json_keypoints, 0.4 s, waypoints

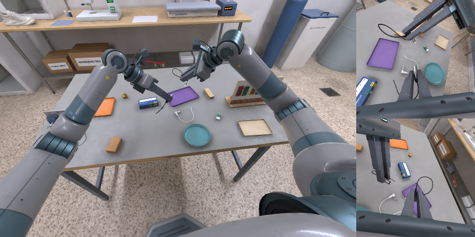R 678 -221 1018, 59 37 -72, 78 -52 37, 9. L 620 -128 965, -2 -65 -76, -88 -35 33, 12. Camera 131 -25 1389, 63 -19 -75, -29 -96 0
{"right": {"points": [608.1, -265.5, 1105.0, 667.2, -213.5, 1013.2, 689.6, -228.4, 1023.8]}, "left": {"points": [622.7, -50.0, 1055.8, 605.7, -134.1, 970.4, 633.9, -122.8, 959.7]}}

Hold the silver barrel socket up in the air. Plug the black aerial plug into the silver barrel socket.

{"right": {"points": [580.5, -268.1, 1112.8, 657.7, -220.9, 1033.3, 671.3, -233.5, 1041.7]}, "left": {"points": [601.8, -90.7, 1069.5, 600.3, -188.2, 998.8, 615.6, -179.1, 988.9]}}
